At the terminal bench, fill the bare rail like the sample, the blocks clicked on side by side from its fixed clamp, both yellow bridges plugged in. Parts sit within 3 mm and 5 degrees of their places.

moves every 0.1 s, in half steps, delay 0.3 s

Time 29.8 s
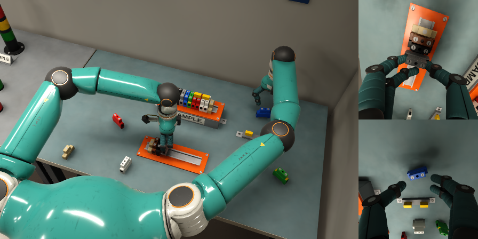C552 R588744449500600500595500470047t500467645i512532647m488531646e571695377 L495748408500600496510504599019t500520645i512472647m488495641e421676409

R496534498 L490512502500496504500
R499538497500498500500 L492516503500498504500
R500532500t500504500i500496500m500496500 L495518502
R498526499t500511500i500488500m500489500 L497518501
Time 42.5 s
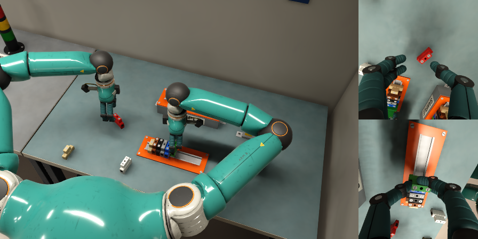C552 R503746407500600495491495401019t500481644i512505641m488528647e570695379 L445739435500600500509500600047t500532645i512469647m488469646e374672411

R497508501501502503500
R492516503
R492518503
R493516501
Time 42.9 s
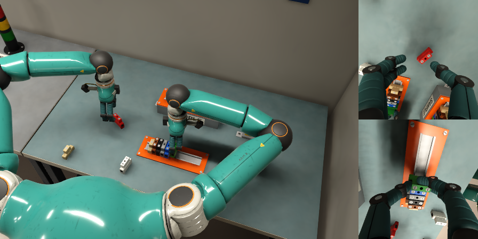C552 R503747407500600495491495401019t500481644i512505641m488528647e570696379 L444739435500600500509500600047t500532645i512469647m488469646e374672411

R497518501
R500520500
R500520500499500502500
R501526498t500516494m500474491
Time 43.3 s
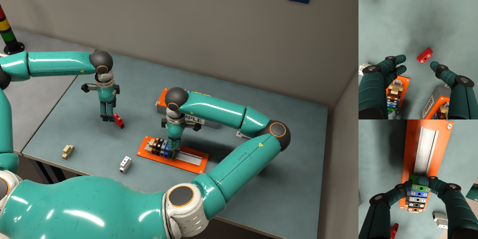C552 R501751407499600496490496401019t500481644i512505641m488528647e570698380 L444739435500600500508500600047t500532645i512469647m488469646e374672411

R501532498t500519491m500476493
R501536498
R500536496
R500532496
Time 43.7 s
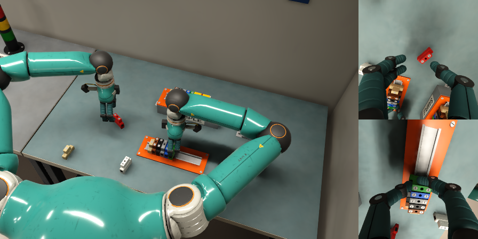C552 R501752408498600497490497401018t500482643i512505641m488530646e570699379 L444739435500600500509500600047t500532645i512469647m488469646e374672411

R500516496
R501500494t500516494
R500492496
R500486496
